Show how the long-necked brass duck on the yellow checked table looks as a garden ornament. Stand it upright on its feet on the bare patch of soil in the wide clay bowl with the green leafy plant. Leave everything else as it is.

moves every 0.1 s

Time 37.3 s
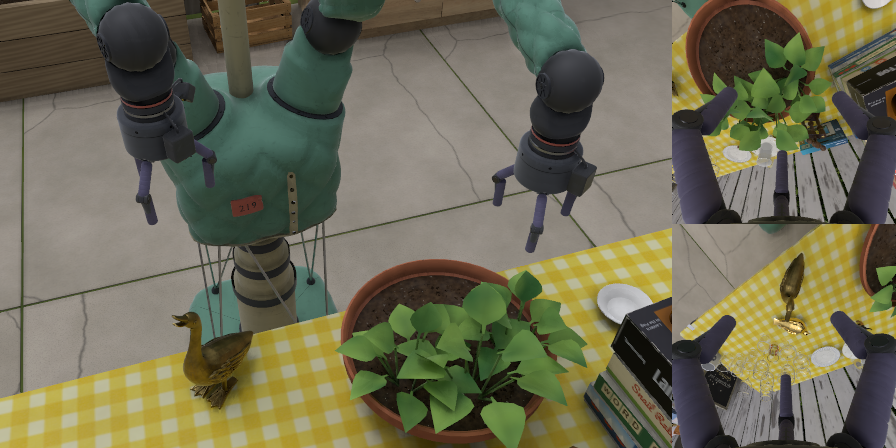C545 R438662426500600500595500531102e389580497 L568679429500600500595500530102e540599510

R499499501 L499498501
R499503500500498500500
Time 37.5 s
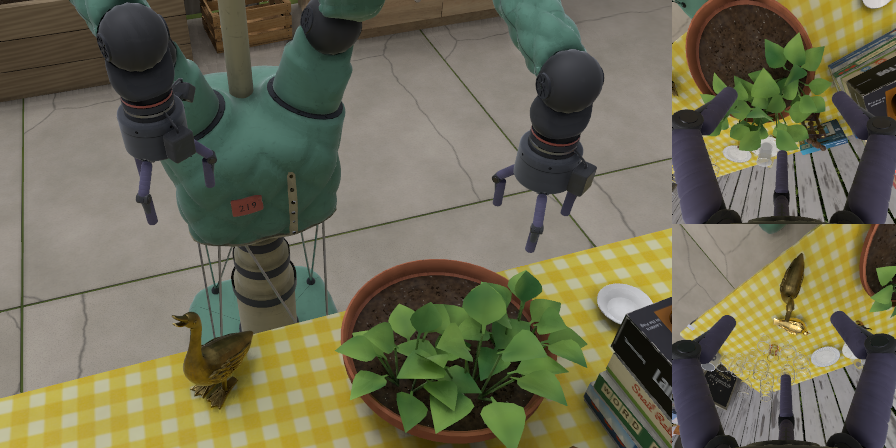C545 R438662426500600500595500531102e389580497 L568679429500600500595500530102e540599510

R500509497500495500500
R501518493500490500500
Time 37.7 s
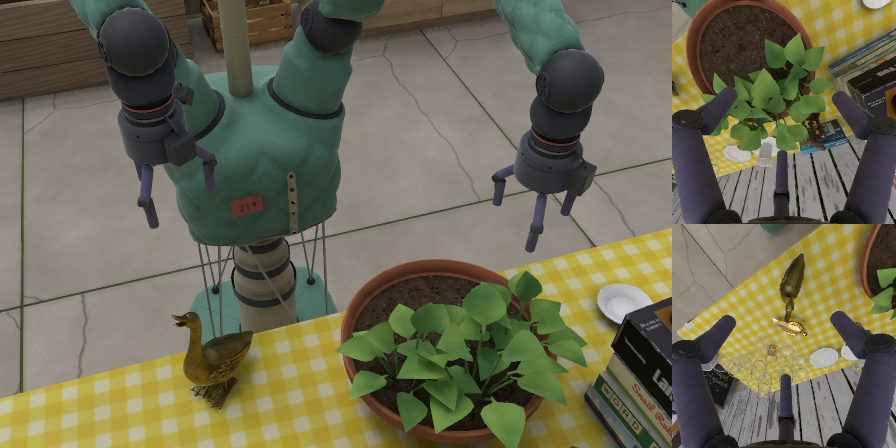C545 R438664425500600500594500534102e390580496 L568679429500600500595500530102e540599510

R501527490500486500500
R501534487500483500500 L500499501
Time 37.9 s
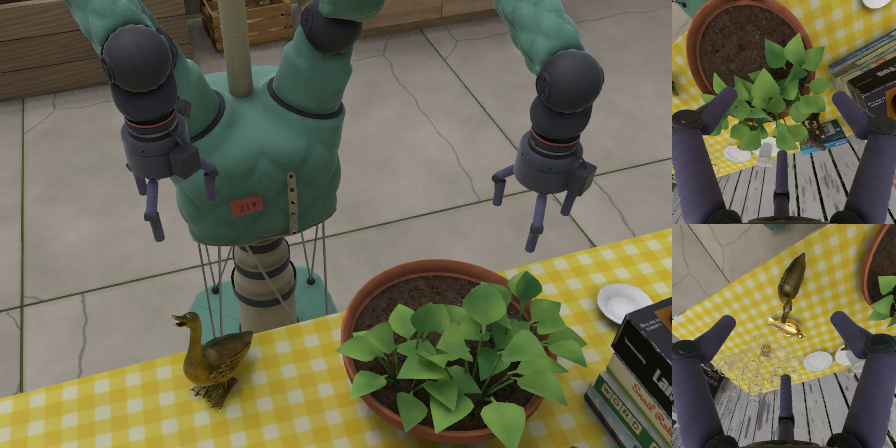C545 R438669423500600500591500542102e391581493 L568679429500600500595500530102e540600510

R501539487500481500500
R501540486499479500500
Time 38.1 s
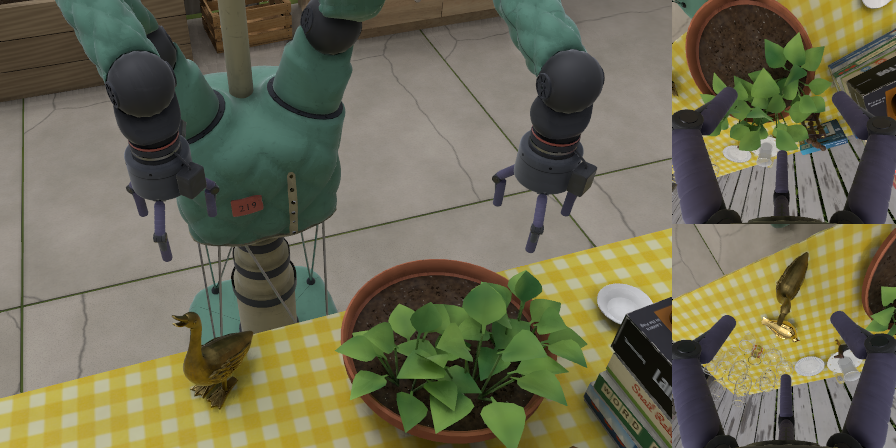C545 R438677421500600501585500552102e392583489 L568679429500600500595500530102e540600510

R501541487499479500500
R501541488499479500500
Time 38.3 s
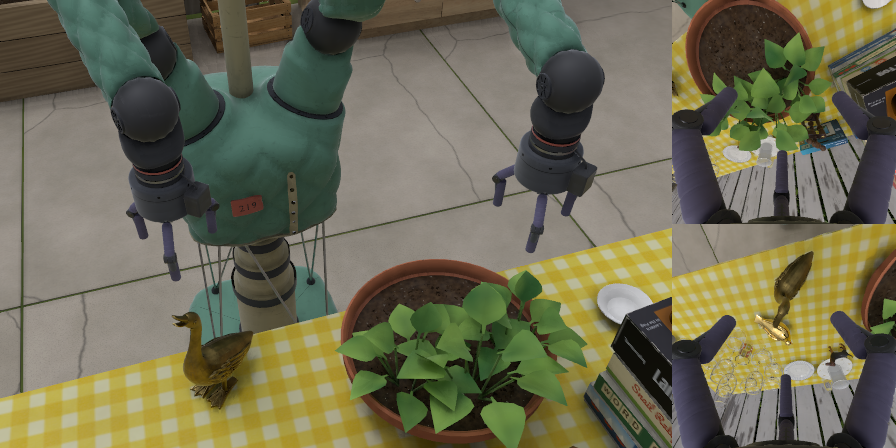C545 R439684418500600500578500563102e394585485 L568679429500600500595500530102e540600510

R501542489500480499500
R501539491500481499500
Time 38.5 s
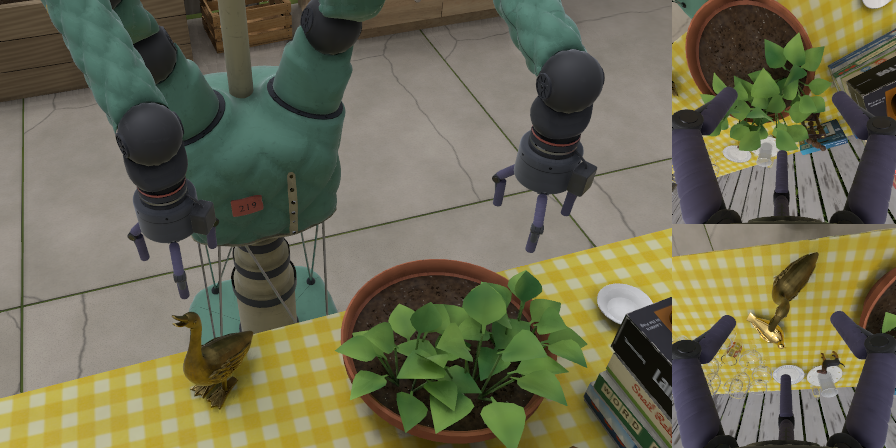C545 R439690417500600500571500570102e396587481 L568679429500600500595500530102e540599510

R500534494499483500500
R500526497499487500500
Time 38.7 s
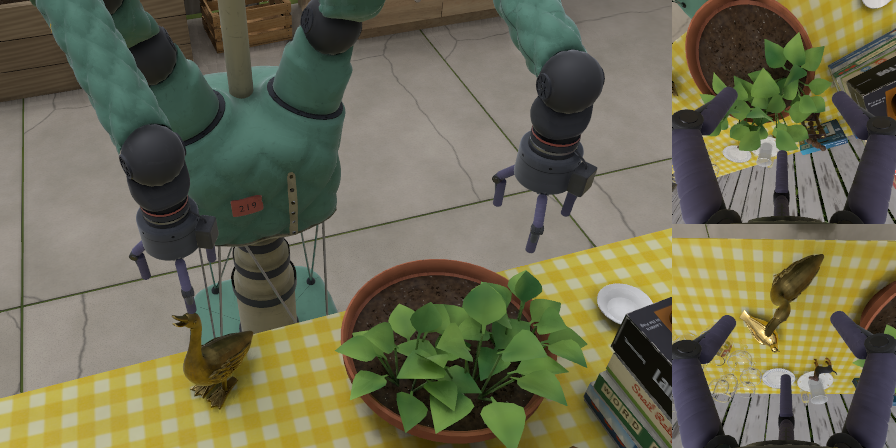C545 R439698415500600500562500579102e397590477 L568679429500600500595500530102e540599510

R500520499499492500500
R500513500500496500500
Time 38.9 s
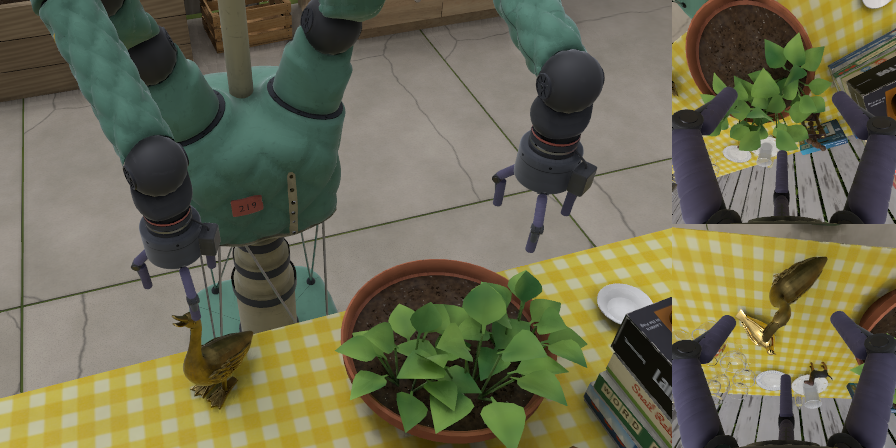C545 R439701415500600500558500581102e398591475 L568679429500600500595500530102e540599511

hold
hold
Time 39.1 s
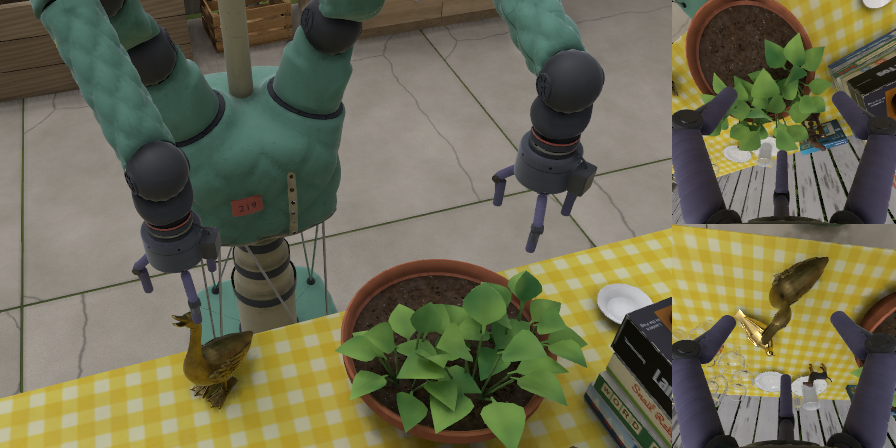C545 R439702414500600500557500582102e398592474 L568679429500600500595500530102e540599511

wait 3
R499498501
R498497502
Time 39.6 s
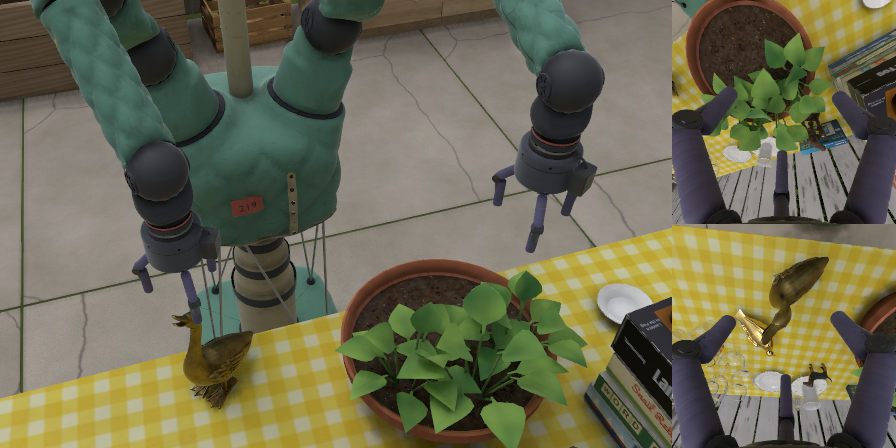C545 R439702414500600500557500582102e398592474 L568679429500600500595500530102e540599510

hold
hold
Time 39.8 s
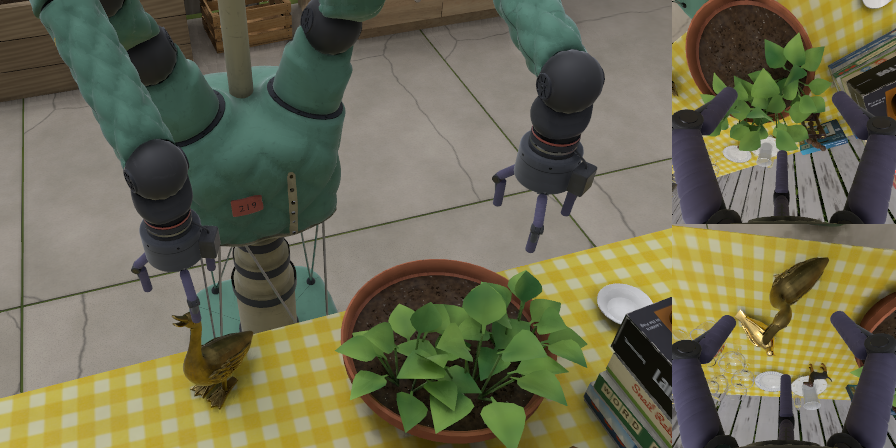C545 R439702415500600500557500582102e398592475 L568679429500600500595500530102e540599510

hold
R500500501
R500508501
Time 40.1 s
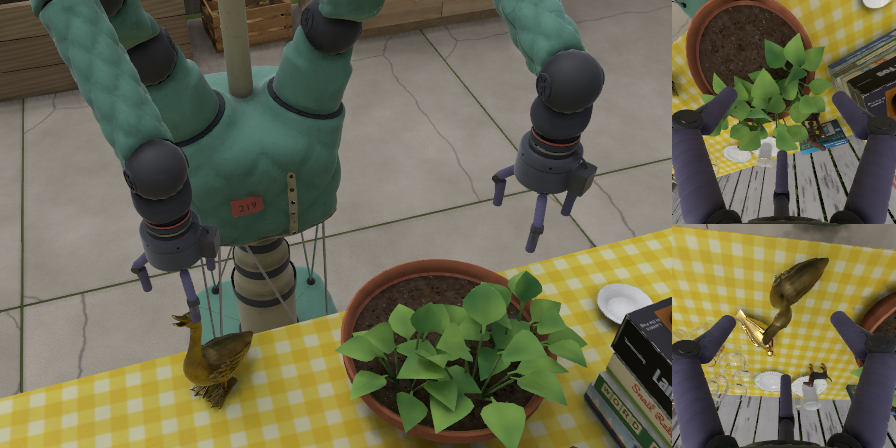C545 R439702415500600500557500582102e398592475 L568679429500600500595500530102e540599510

R500519501
R500534501499499500500
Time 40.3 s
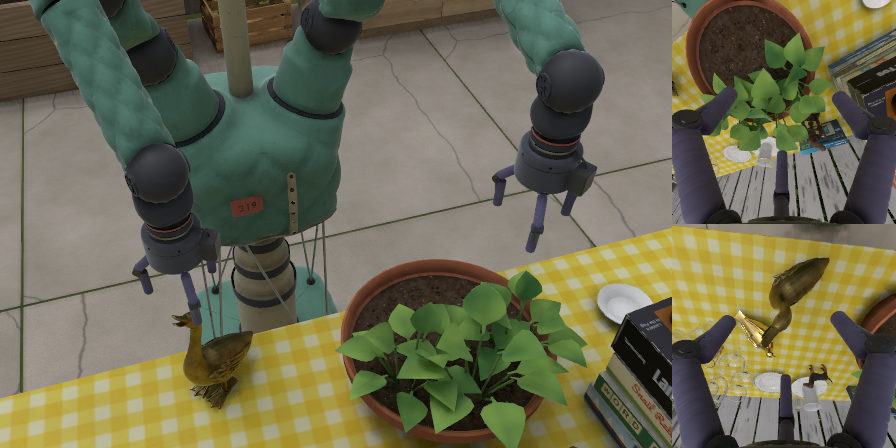C545 R439704415500600500557500582102e398593473 L568679429500600500595500530102e540599510

R500544500499499499478
R500545500
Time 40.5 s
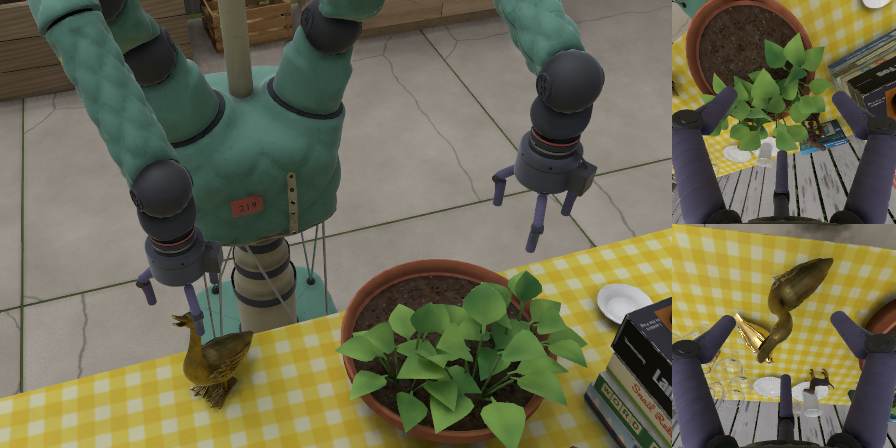C545 R439712415500600500557500582102e399596470 L568679429500600500595500530102e540599510

R500540500500500499460
R500529501
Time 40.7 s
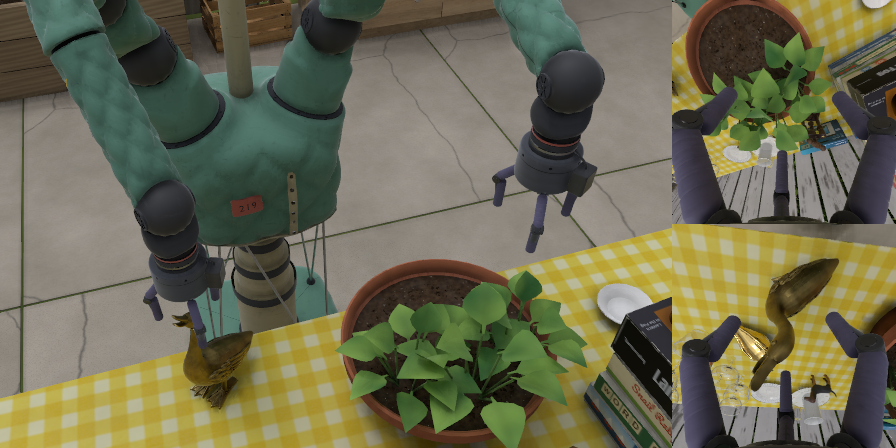C545 R439718414500600500557500582094e400599466 L568679429500600500595500530102e540599510

R500520501499500500460
R499511501499500500460
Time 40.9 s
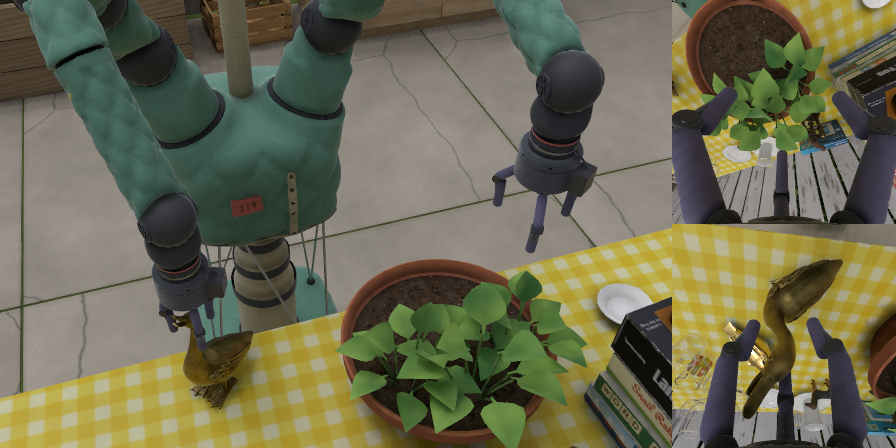C545 R439724414501600500557500582048e401601464 L568679429500600500595500530102e540599511

R499505501499500500460
R499501501500500500464
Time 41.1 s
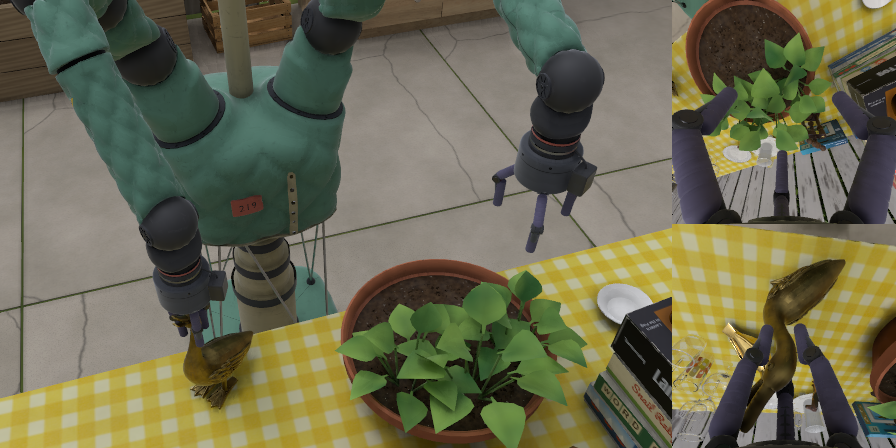C545 R439726415500600500557500582027e401602463 L568679429500600500595500530102e540599511

hold
hold
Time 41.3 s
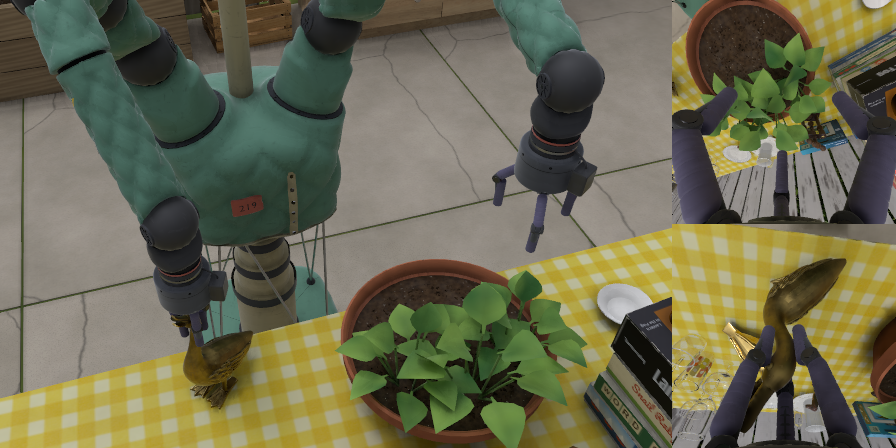C545 R439726414500600499557501582023e401602463 L568679429500600500595500530102e540599511

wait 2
R499499501
R499495501
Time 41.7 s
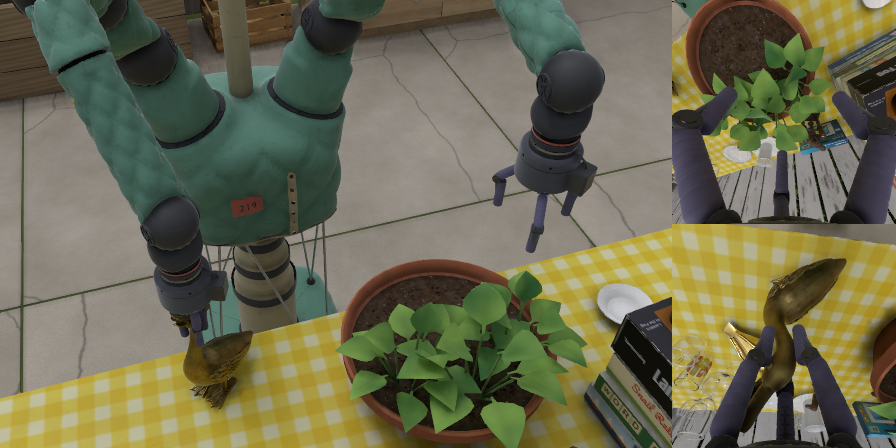C545 R439726414500600499557501582023e401602464 L568679429500600500595500530102e540599511

R499488501
R499476501
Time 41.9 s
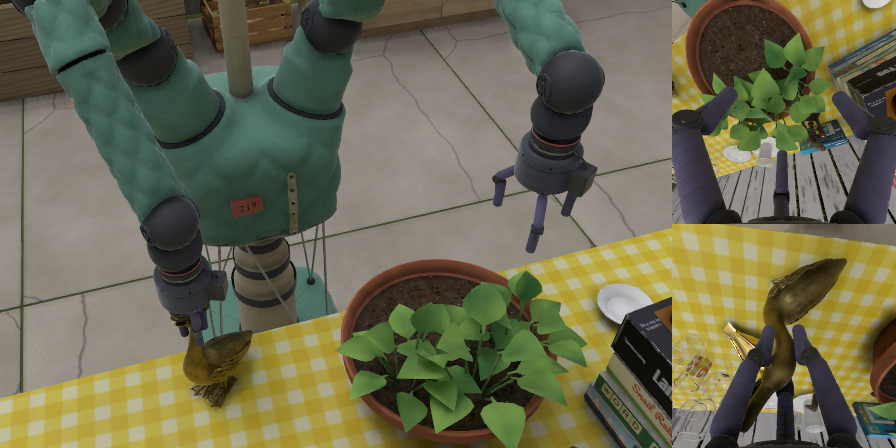C545 R439726415500600500556500583023e401602464 L568679429500600500595500530102e540600511

R500462500
R500451500
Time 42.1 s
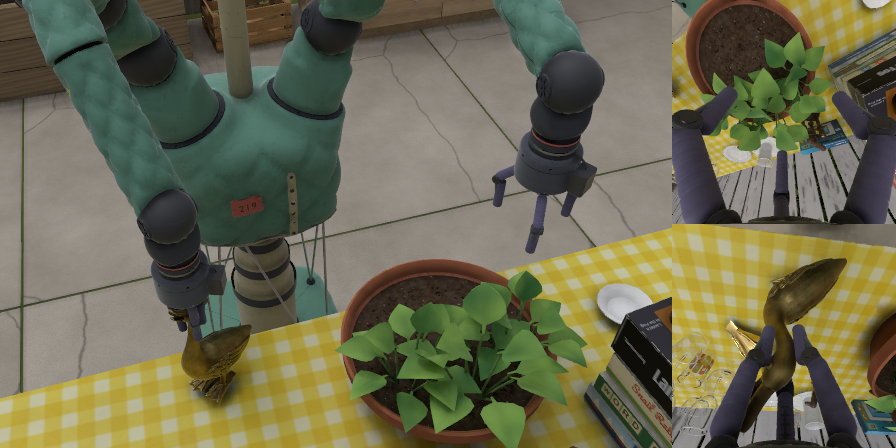C545 R439721415500600500557500582023e400599466 L568679429500600500595500530102e540599511

R500442500
R500442501
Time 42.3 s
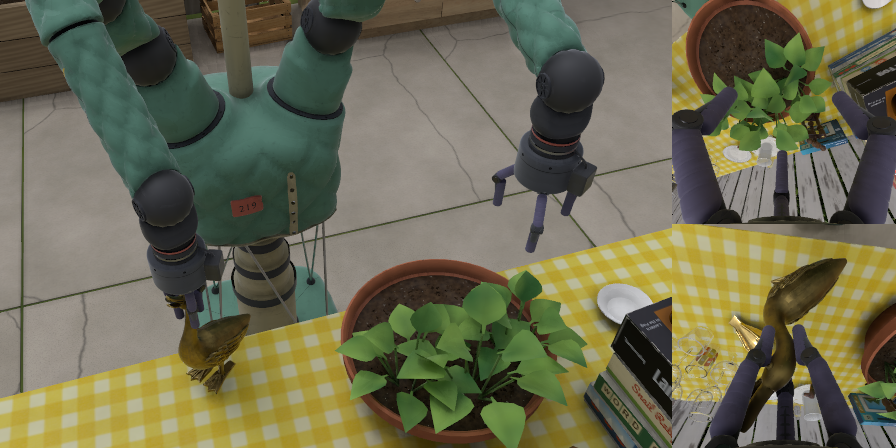C545 R439712415500600500556500583023e399595470 L568679429500600500595500530102e540599511

R500447500
R500458501
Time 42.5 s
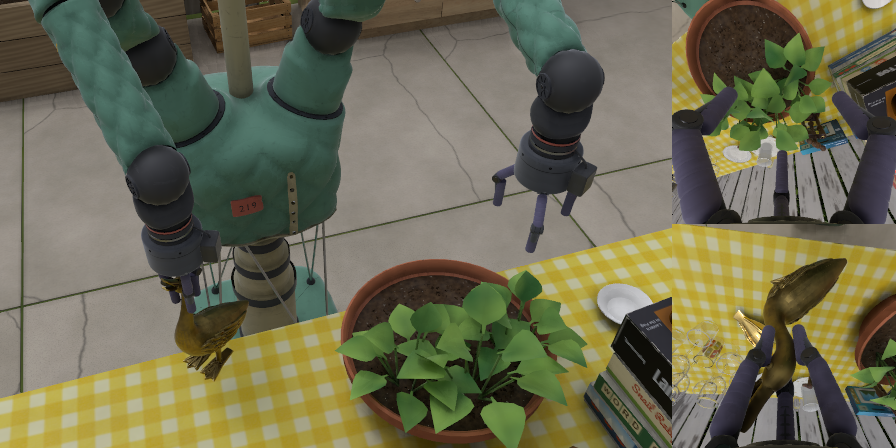C545 R439702415500600500556500583023e398592475 L568679429500600500595500530102e540599511

R500468500
R499480501
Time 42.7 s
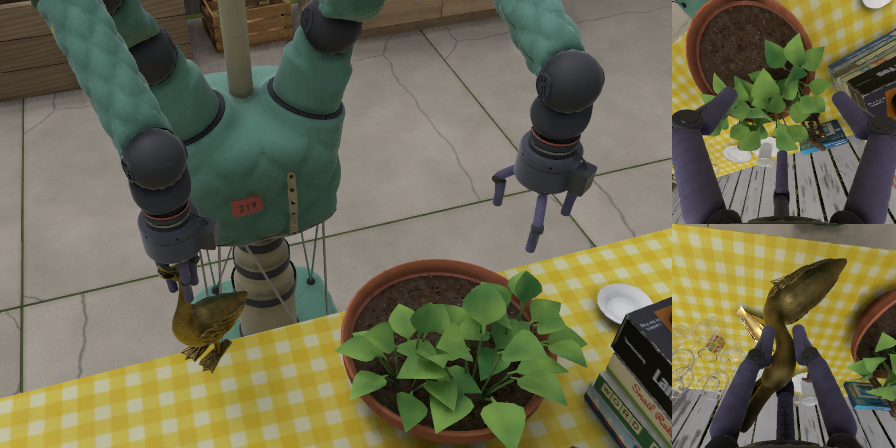C545 R439698414500600500557500582023e397590477 L568679429500600500595500530102e540599511

R499489501
R499494501
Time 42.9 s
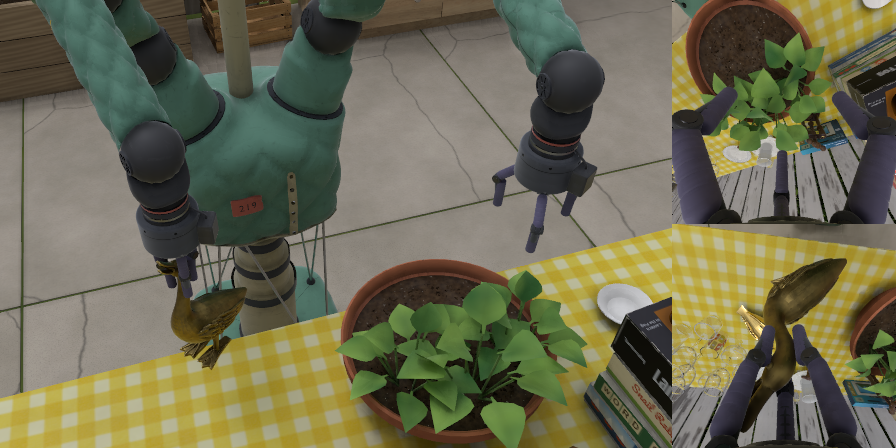C545 R439695414500600500557500582023e397590478 L568679429500600500595500530102e540599511

hold
hold
R509490504500502500500
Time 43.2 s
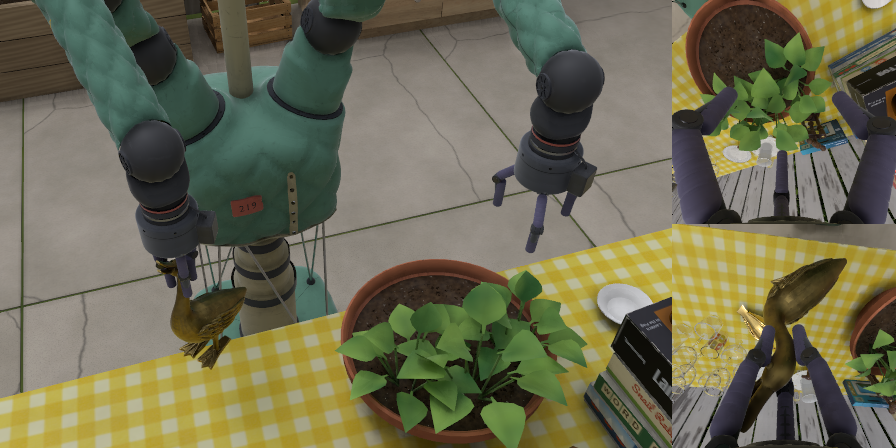C545 R439695414500600500557500582023e397589478 L568679429500600500595500530102e540599511

R519484507500504500500
R534475511500506499500
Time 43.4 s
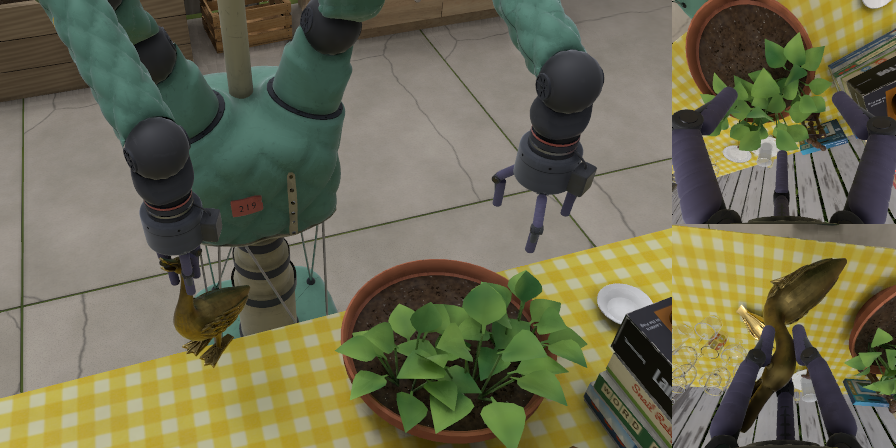C545 R442693415500600500558501581023e398589478 L568679429500600500595500530102e540599511

R543470514501508499500
R550466517501510499500
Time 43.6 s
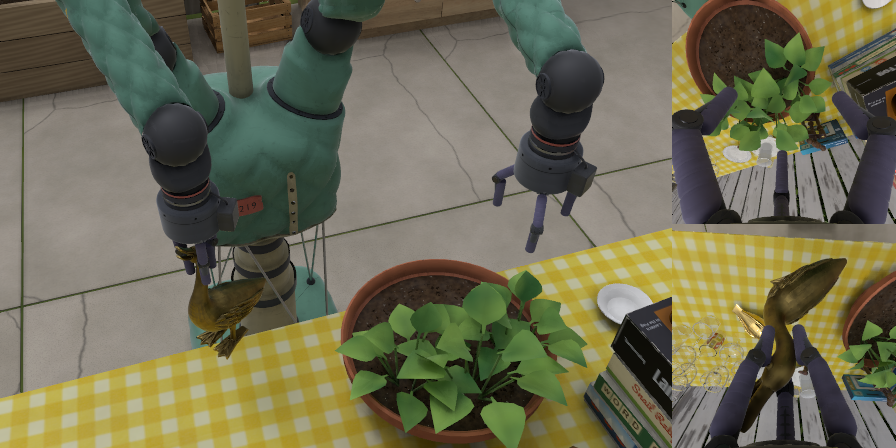C545 R449689417500600500562500579023e400588480 L568679429500600500595500530102e540599511

R552465517500510499500
R554466518500510499500
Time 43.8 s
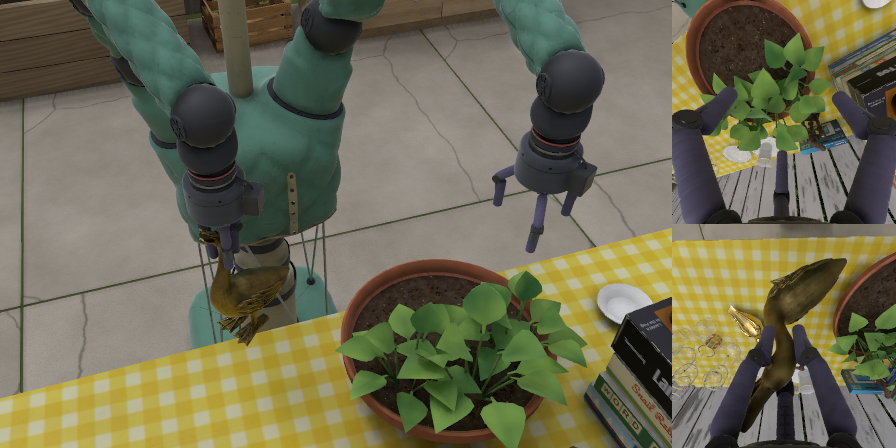C545 R458683420500600500567500575023e404587481 L568679429500600500595500530102e540599511

R555468518500510499500
R556470518500510499500
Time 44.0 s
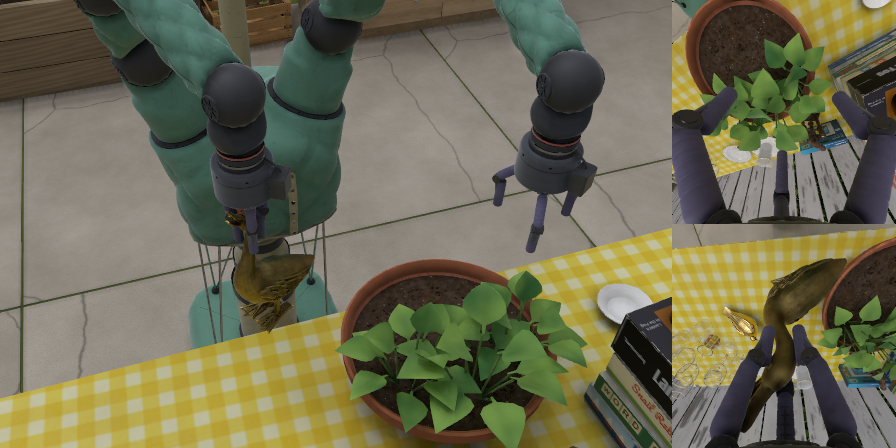C545 R467678423500600500571500571023e409586481 L568679429500600500595500530102e540599511

R558474518500510499500
R558477519500510499500
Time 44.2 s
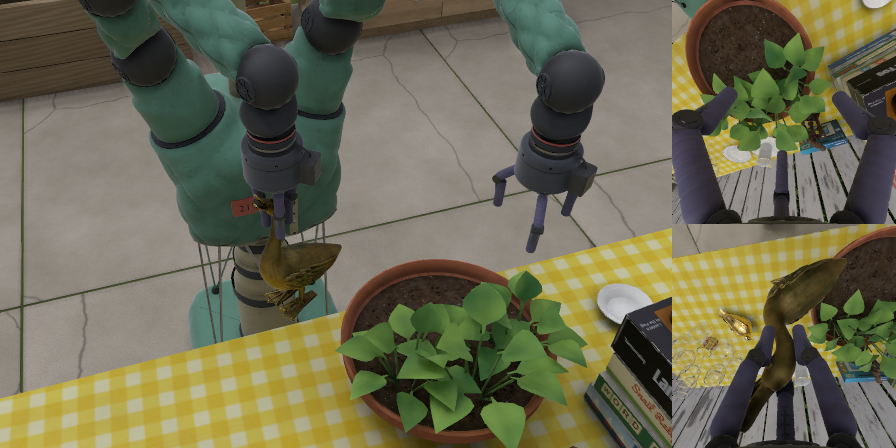C545 R478674426500600500575500566023e414587482 L568679429500600500595500530102e540599511

R559481520500510499500
R560485520500510499500
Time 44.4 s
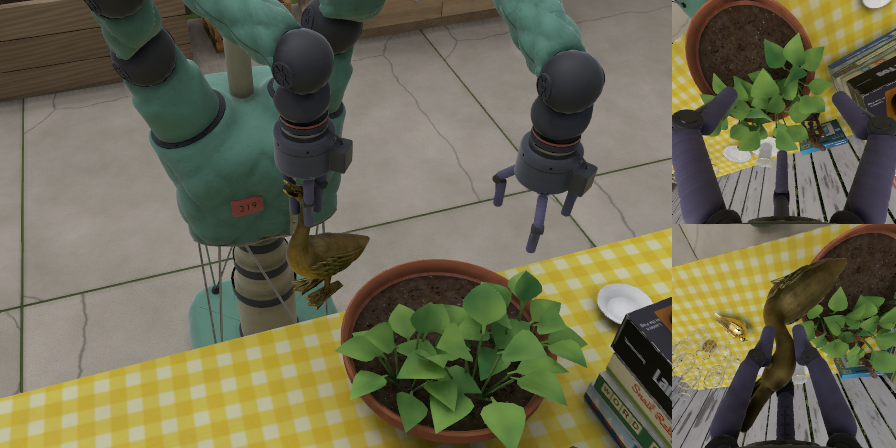C545 R488671429500600500579500561023e421587482 L568679429500600500595500530102e540599511

R560488519500510499500
R560492519500510499500
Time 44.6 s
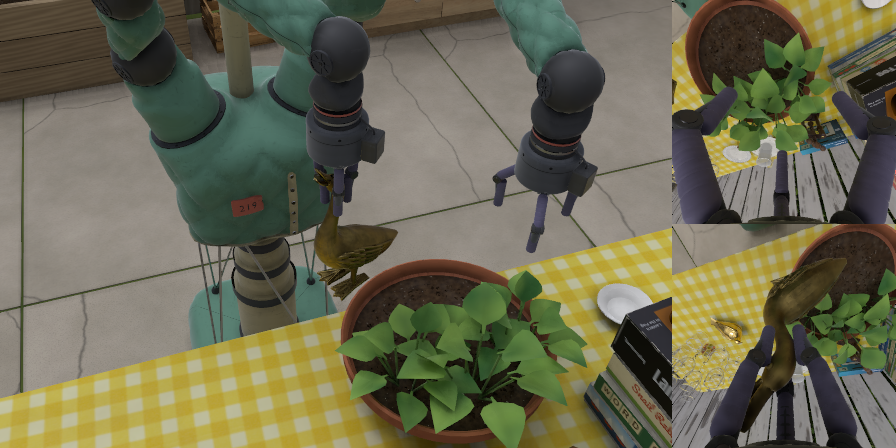C545 R499669432499600500583501556023e428589482 L568679429500600500595500530102e540599511

R560494520500511499500
R560499520500510499500
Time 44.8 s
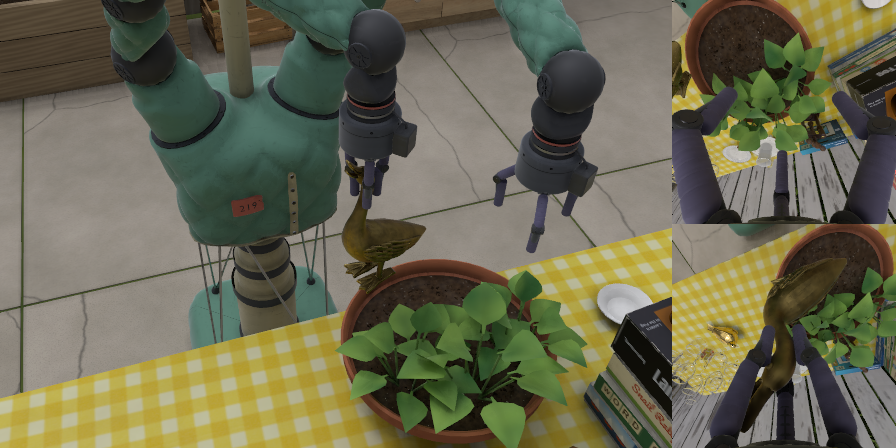C545 R510669435499600500586501551023e436591482 L568679429500600500595500530102e540599511

R559504520500510499500
R553518517500508499500
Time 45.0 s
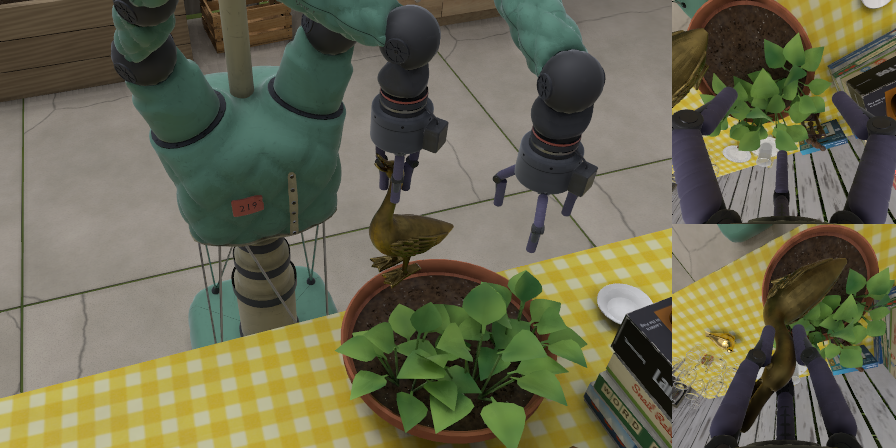C545 R520669439499600500589501545023e445595482 L568679429500600500595500530102e540599511

R543531514500506499500
R527546509
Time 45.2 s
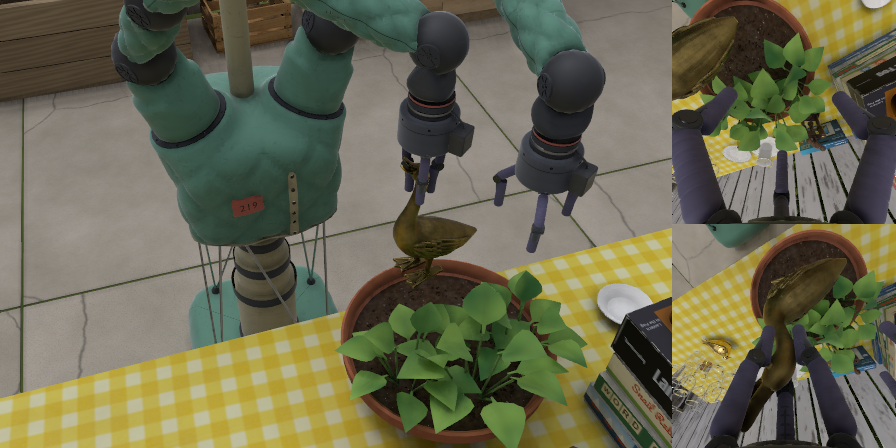C545 R529675441499600500591501541023e452600482 L568679429500600500595500530102e539599511

R512554505
R502552502
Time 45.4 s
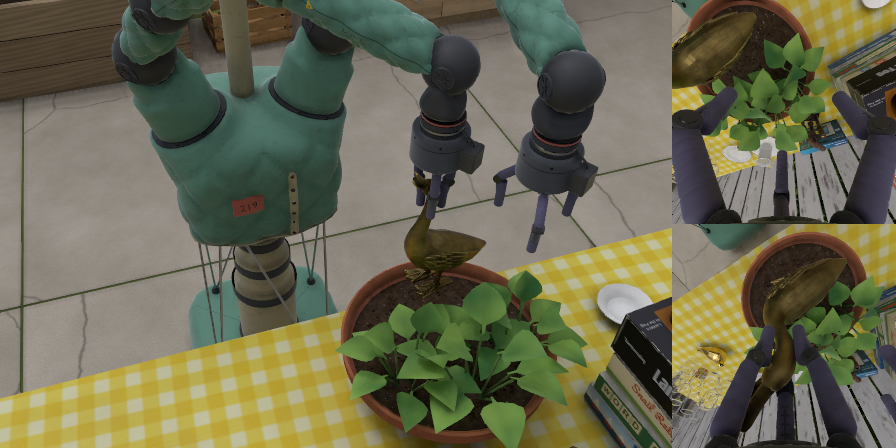C545 R533684442500600499591501540023e456603481 L568679429500600500595500530102e539599511

R498545501
R497533501
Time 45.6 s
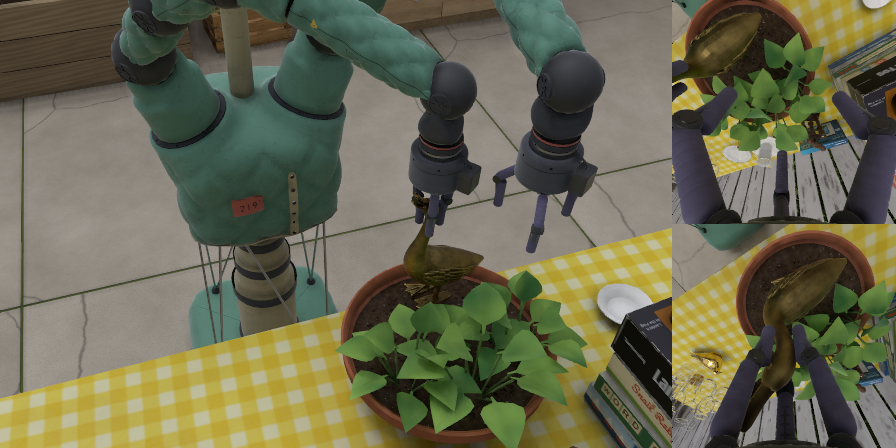C545 R533693443500600500591500541023e457606480 L568679429500600500595500530102e539599511

R498523501
R498512501
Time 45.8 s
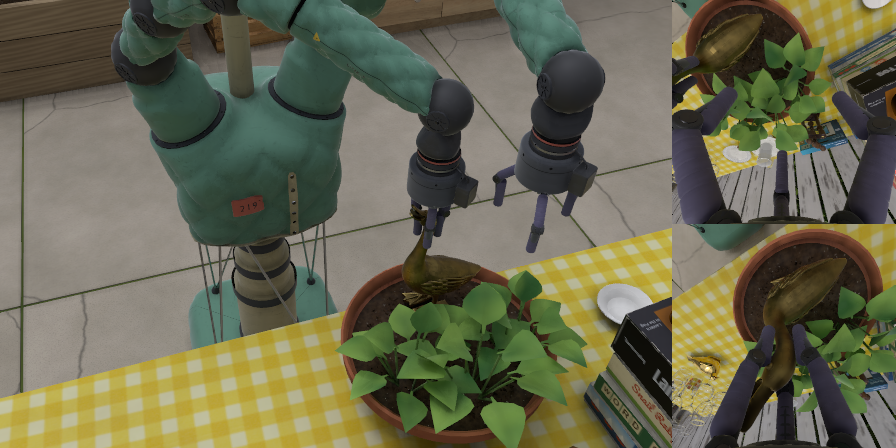C545 R533699443499600500591501541023e458608479 L568679429500600500595500530102e539599511

R498505501
hold
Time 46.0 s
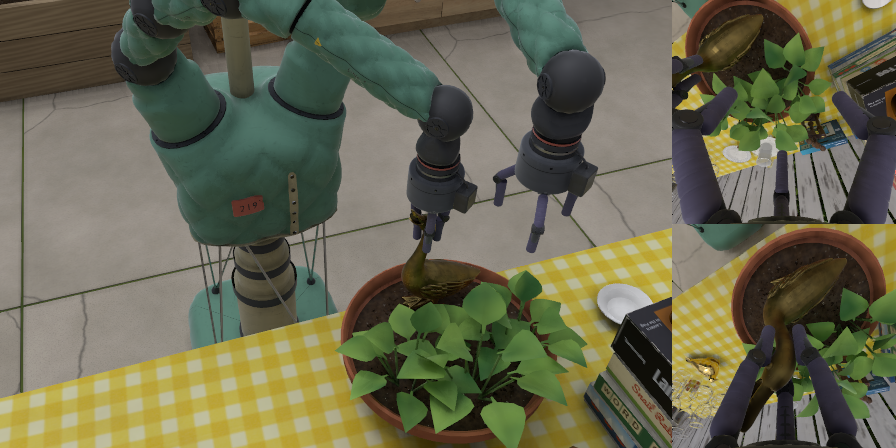C545 R533701443499600500591501541023e459608478 L568679429500600500595500530102e539599511

R498498501
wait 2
R499496501
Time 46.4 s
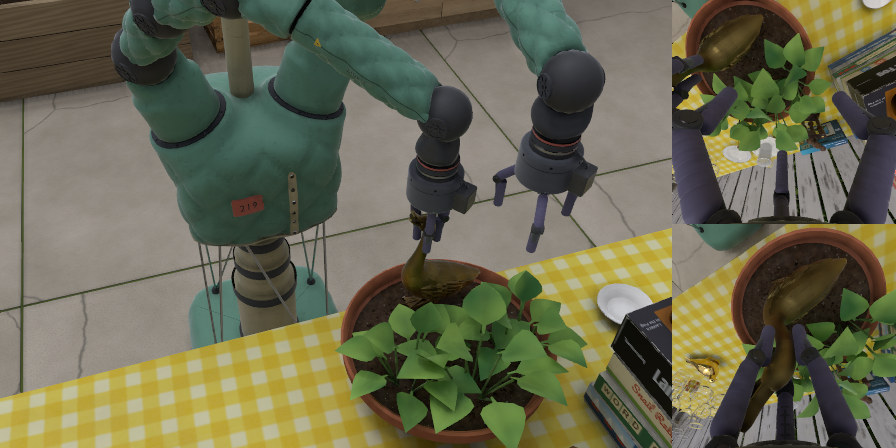C545 R533701443500600500591501541023e459608478 L568679429500600500595500530102e539599511

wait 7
R498498501500500500537
hold
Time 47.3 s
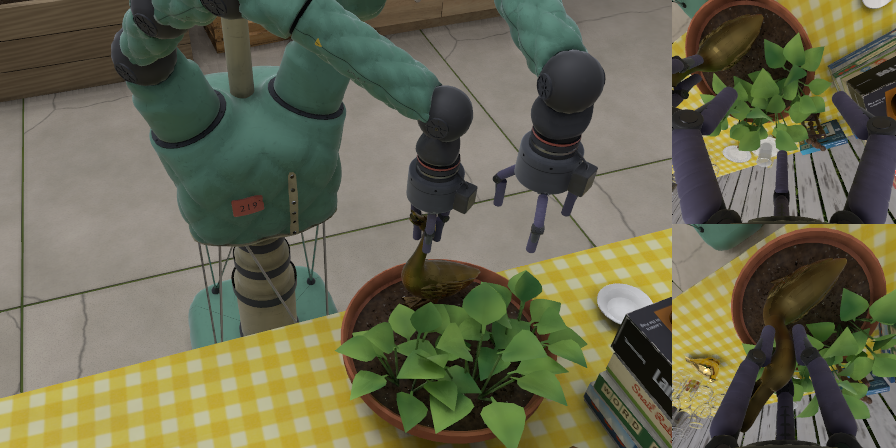C545 R533701443499600500591501541023e459608478 L568679429500600500595500530102e539599511

L498498501
hold
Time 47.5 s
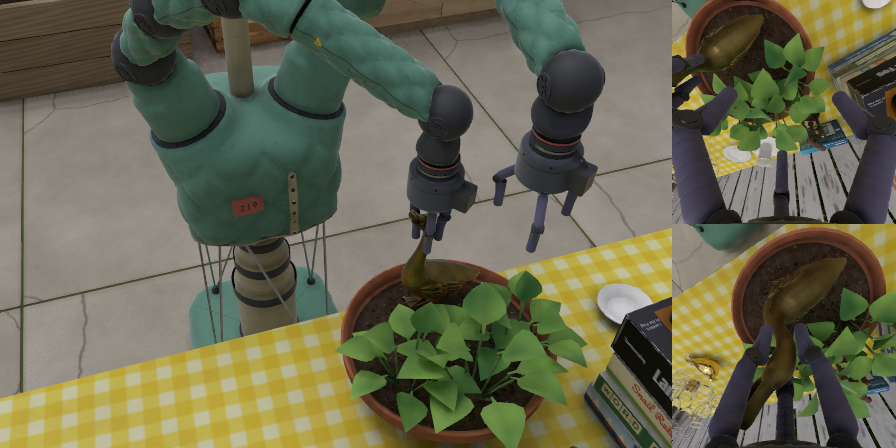C545 R533700443499600499591501541035e459608478 L568679429500600500595500530102e539599511

hold
hold
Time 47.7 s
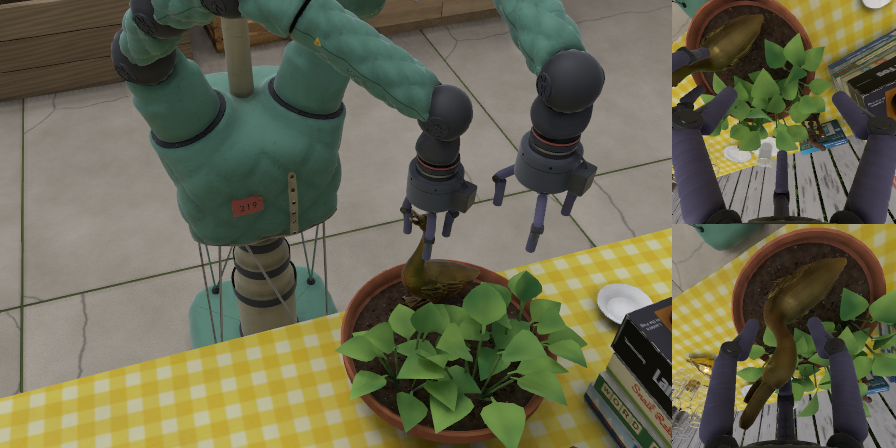C545 R533700443499600500591501541060e459608478 L568679429500600500595500530102e539599511

R499497501500500500540
R499488501500500499540
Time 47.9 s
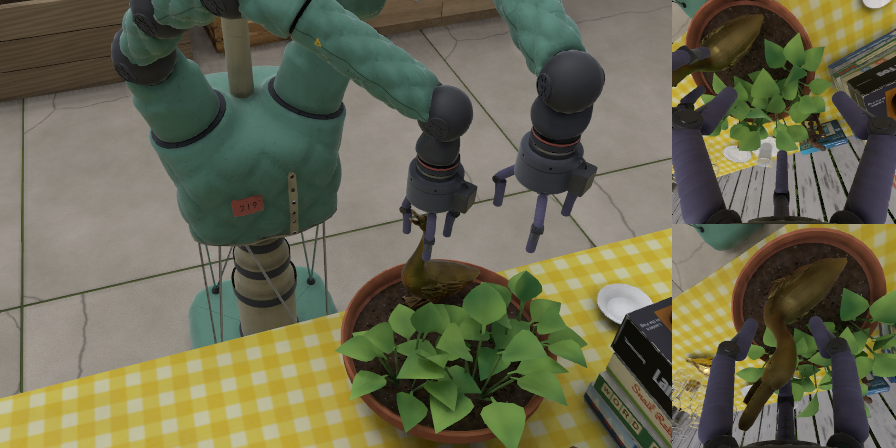C545 R533701443499600500591501541068e459608478 L568679429500600500595500530102e539599511

R498475501500500499534
R498457501
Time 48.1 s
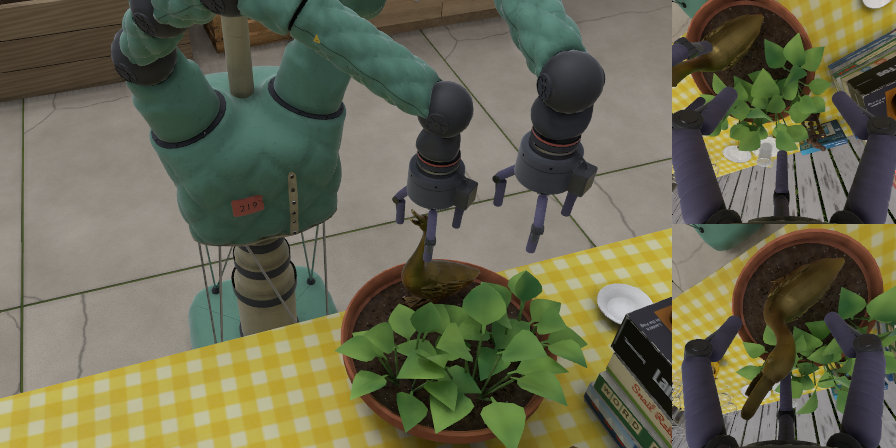C545 R533698443500600500591500541099e458607479 L568679429500600500595500530102e539599511

R497444501
R494436504
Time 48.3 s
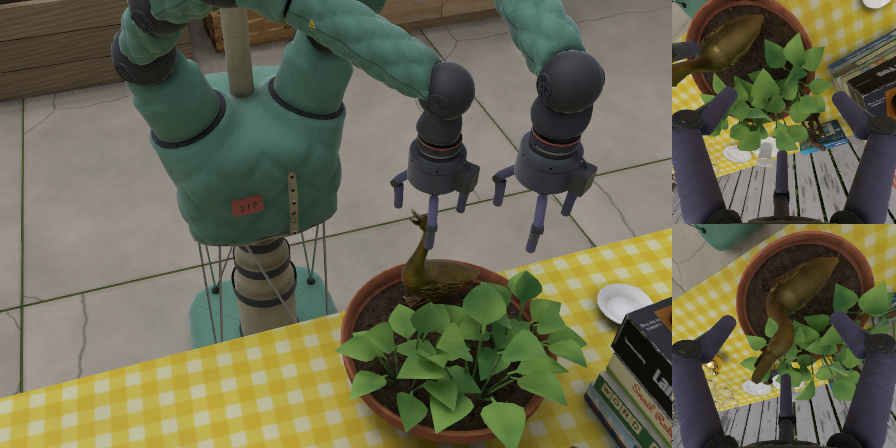C545 R533689443500600500591500541102e456604480 L568679429500600500595500530102e539599511

R487437508
R475449517
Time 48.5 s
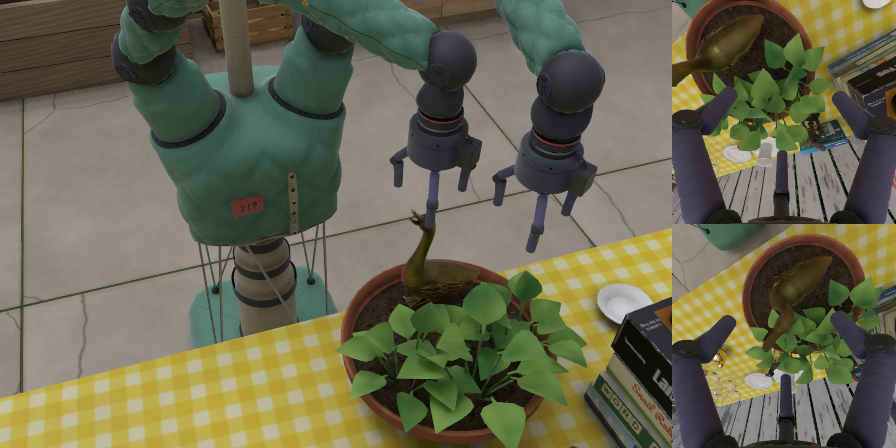C545 R531678443500600499591500541102e453600482 L568679429500600500595500530102e539599511

R466463523
R463478525
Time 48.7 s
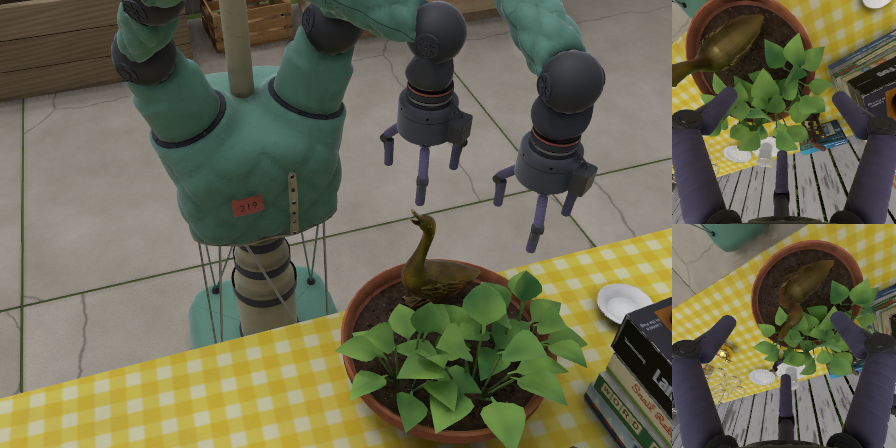C545 R526671447501600499591500541102e448595485 L568679429500600500595500530102e539599510

R469487521
R480494513
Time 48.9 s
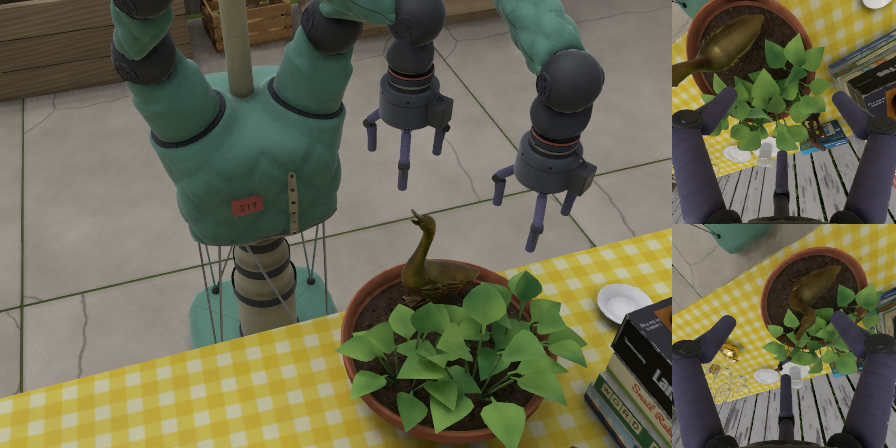C545 R520668451501600499591500541102e442590488 L568679429500600500595500530102e539599510

hold
R497499502
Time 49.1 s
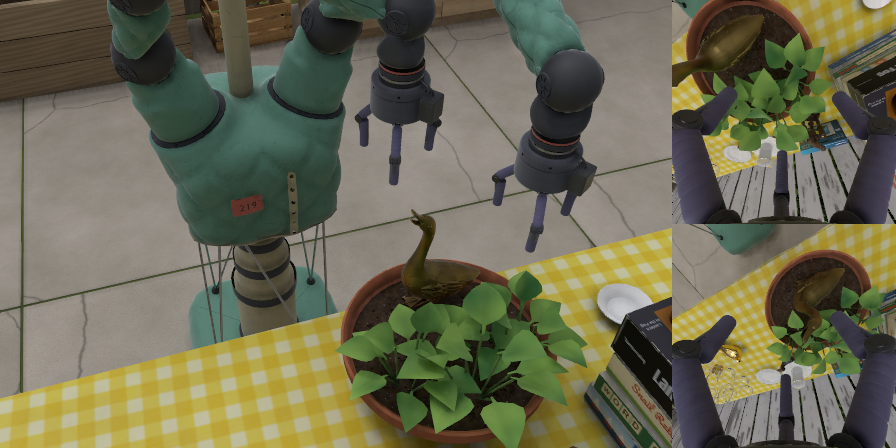C545 R518668452500600499591500541102e440589489 L568679429500600500595500530102e540600510

hold
hold
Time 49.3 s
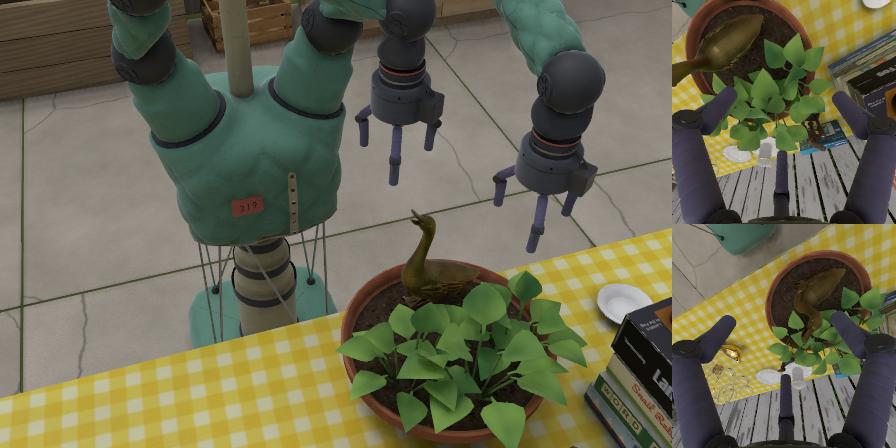C545 R518668452500600500591500541102e440589489 L568679429500600500595500530102e540600510

hold
R498498501
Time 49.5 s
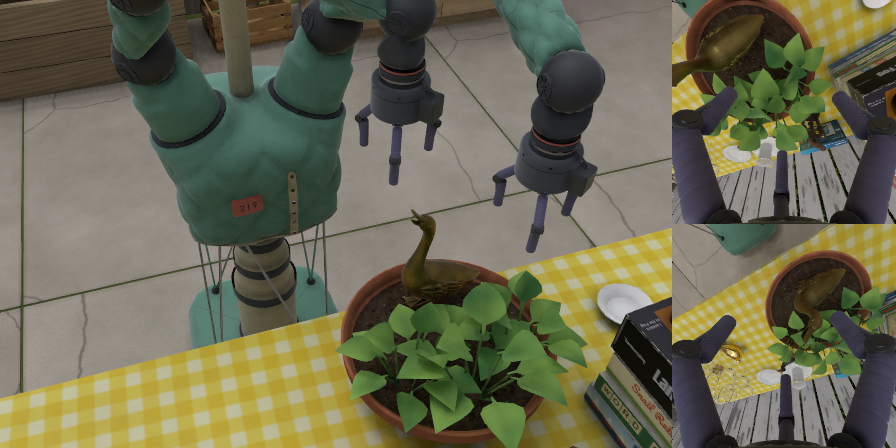C545 R518668452500600500591500541102e440589489 L568679429500600500595500530102e540599510

hold
R498498501
